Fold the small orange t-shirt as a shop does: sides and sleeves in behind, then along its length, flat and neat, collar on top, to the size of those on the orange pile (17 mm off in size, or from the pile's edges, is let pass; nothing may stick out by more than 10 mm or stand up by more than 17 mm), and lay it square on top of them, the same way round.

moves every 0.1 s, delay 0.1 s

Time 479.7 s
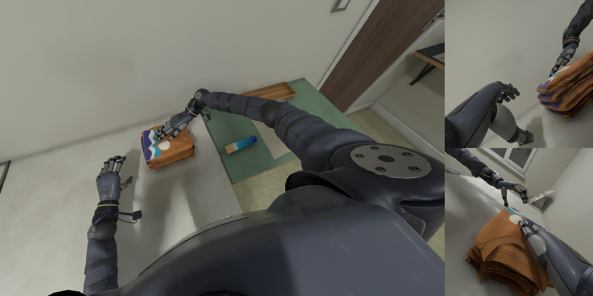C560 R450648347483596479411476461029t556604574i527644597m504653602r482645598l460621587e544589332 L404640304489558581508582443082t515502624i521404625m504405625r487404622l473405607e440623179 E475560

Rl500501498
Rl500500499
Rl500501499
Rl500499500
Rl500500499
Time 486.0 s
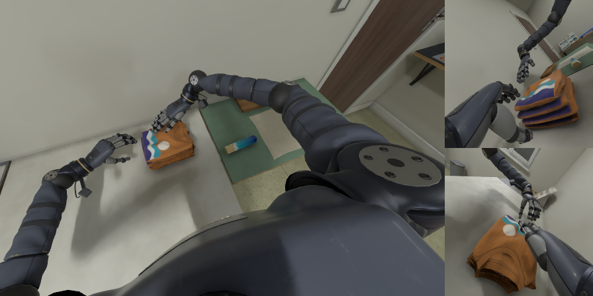C560 R453632349492599487410487458029t556604574i527644597m504653602r482645598l460623585e549578337 L405635324544574551451567444074t515498624i521409625m504408625r487408622l473408608e391607211 E475560

R500502500 L510501518497513504500l500499500
R500502500499500501500 L508502514498510503500
R500502499 L506503510498507502500
R500503499499500501500 L504505506
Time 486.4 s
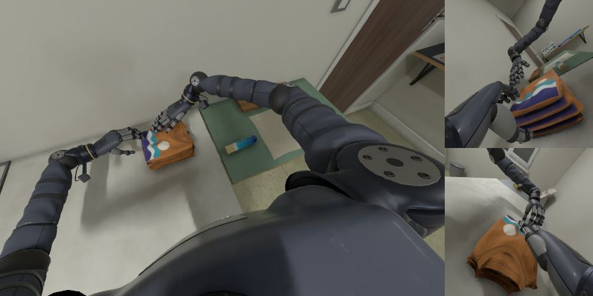C560 R453633349490598485410485459029t556604574i527644597m504653602r482645598l460623585e549579337 L409636330548579539439562451073t515497624i521409625m504408625r487408622l472407608e390604227 E475560

R500503499 L502506502
R500502500 L501508500
R500502500499500501500 L501509500
R500503500 L501511501
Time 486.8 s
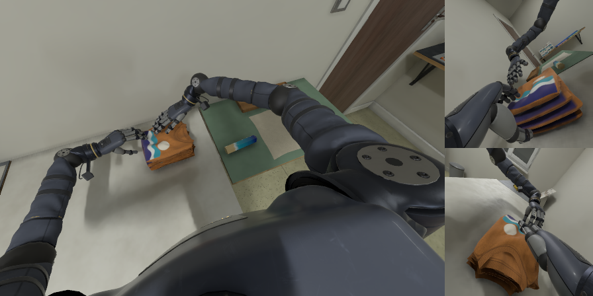C560 R453634349489598485410484459029t556604574i527644597m504653602r482645598l460623585e549580336 L410639331549579537438561452073t515497624i521409625m504408625r487408622l472407608e392604231 E475560

R500503500500500501500 L501511501
R500503499500500501500 L501510500
R500503499499500501500 L500508499
R500503500499501501500 L500506500
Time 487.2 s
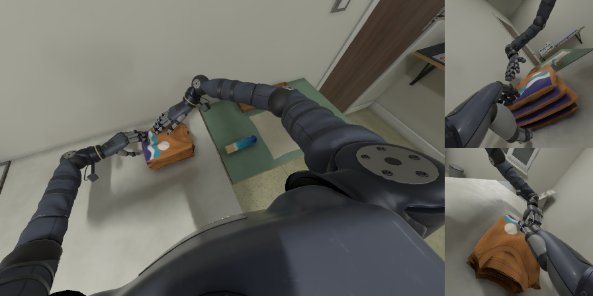C560 R453635348488598484411482459029t556604574i527644597m504653602r482645598l460623585e549581336 L410644332549579538438562452073t515497624i521409625m504408625r487408622l472407608e393606232 E475560

R500504500499500501500 L500504500
R500504499499500501500 L499502500
R500503499 L498501499m500501500
R500502500 L497500499
